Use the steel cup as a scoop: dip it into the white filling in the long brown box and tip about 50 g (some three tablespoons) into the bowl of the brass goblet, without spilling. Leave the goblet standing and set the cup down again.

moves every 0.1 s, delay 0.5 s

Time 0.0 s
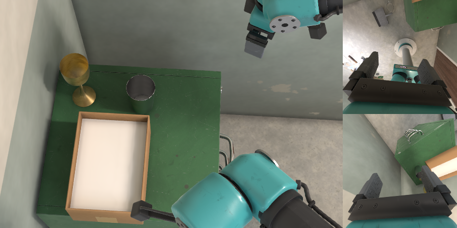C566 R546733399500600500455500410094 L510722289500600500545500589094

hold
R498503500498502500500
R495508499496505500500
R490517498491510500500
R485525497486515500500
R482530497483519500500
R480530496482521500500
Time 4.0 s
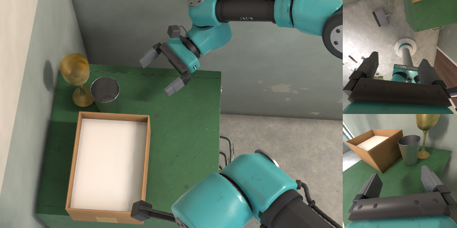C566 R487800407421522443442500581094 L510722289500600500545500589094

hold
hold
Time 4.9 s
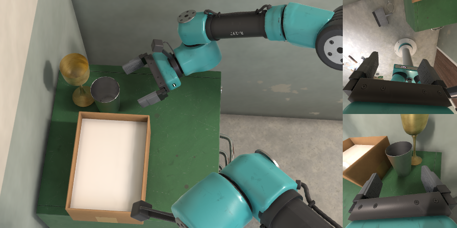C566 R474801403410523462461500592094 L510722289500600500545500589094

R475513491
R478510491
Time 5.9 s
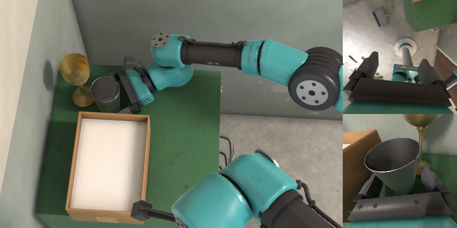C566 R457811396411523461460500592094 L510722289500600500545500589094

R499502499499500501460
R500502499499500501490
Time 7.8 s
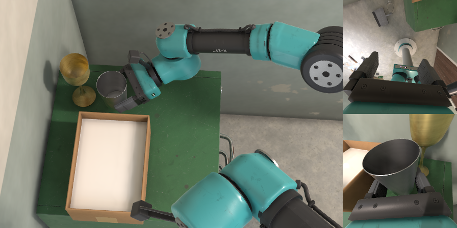C566 R463797394412528461458496591063 L510722289500600500545500589094

R498486482520494487500
R497488481521493486500
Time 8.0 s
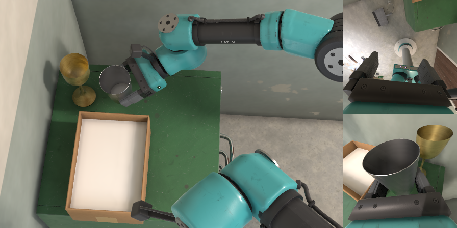C566 R466787393416538461455490589063 L510722289500600500545500589094

R496489480522493486500
R496492480523493486500
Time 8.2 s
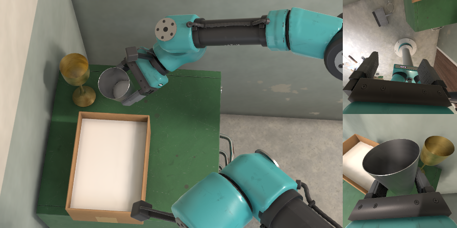C566 R467780389422550463449482584063 L510722289500600500545500589094

R496494479524493486500
R496498480523493486500
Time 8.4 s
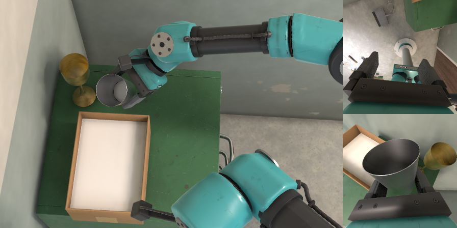C566 R468777386428562467443475578063 L510722289500600500545500589094

R496503480523492485500
R496508480524492485500
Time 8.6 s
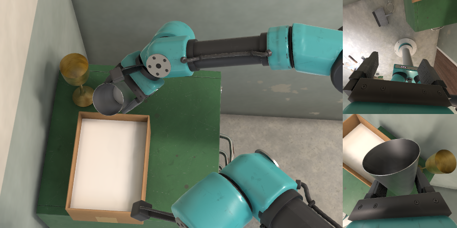C566 R467775382437573474436470571063 L510722289500600500545500589094

R497514481523492485500
R498520483522493486500
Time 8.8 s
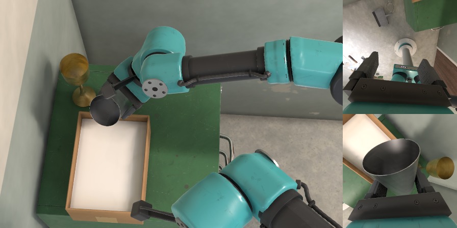C566 R466773377446582484429466562063 L510722289500600500545500589094

R498524485521494487500
R498520490515495491500
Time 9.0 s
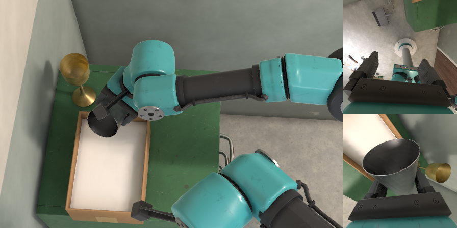C566 R466772373455589495422464551063 L510722289500600500545500589094

R499514494509497495500
R500505498504499498500
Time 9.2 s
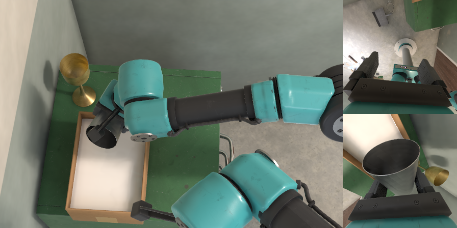C566 R465774368465593509415464540063 L510722289500600500545500589094

hold
hold
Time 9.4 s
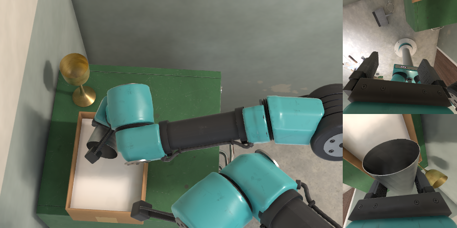C566 R465778365474594522410468530063 L510722289500600500545500589094

R500500500
hold
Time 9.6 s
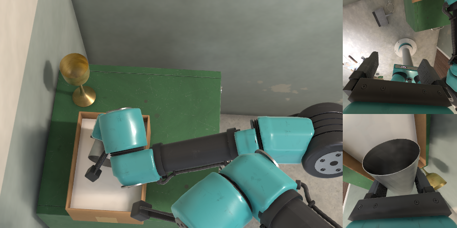C566 R465783362480592533407472522063 L510722289500600500545500589094

hold
R501504499500500499500
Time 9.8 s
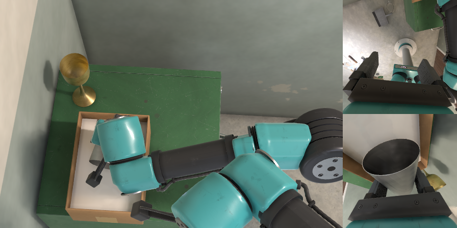C566 R465785362481591536406472520063 L510722289500600500545500589094

R503509497501500498500
R504515495501501498500
R504518494500501498500
R502519494499500498500
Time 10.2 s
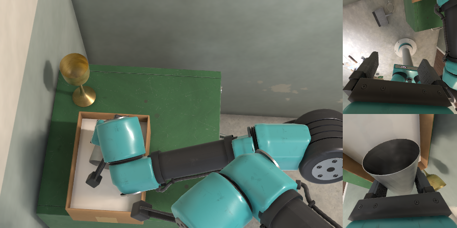C566 R465785362481591536406472520063 L510722289500600500545500589094

R500517495498500499500
R499512496
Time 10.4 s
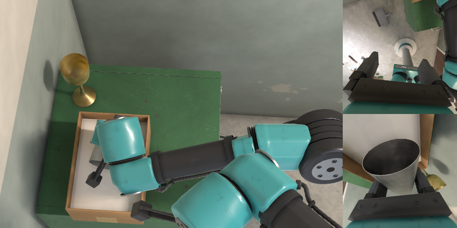C566 R465785362482591536406473520063 L510722289500600500545500589094

R499506498499500501500
R500502499
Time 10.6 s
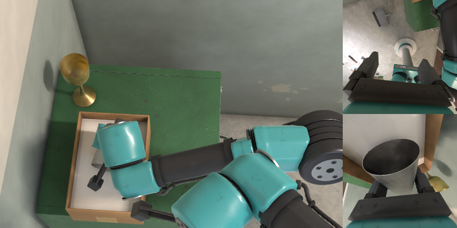C566 R466788360483591537406474521063 L510722289500600500545500589094

R500500500
hold
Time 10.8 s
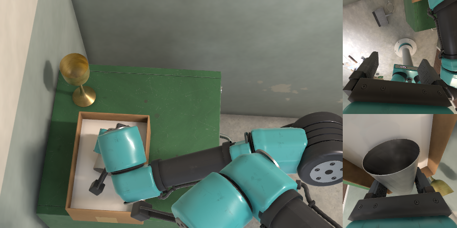C566 R466792359485592537405476521063 L510722289500600500545500589094

hold
hold
